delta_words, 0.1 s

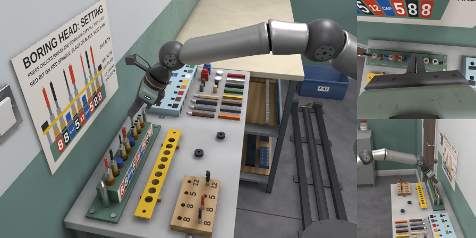R -147 534 773, -57 82 4, 6 0 100, 3. Base. Camera 1515, -1 59 81, 100 2 0

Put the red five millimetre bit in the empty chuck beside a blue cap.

R right 1 down 3 near 1 close 3 B500500500
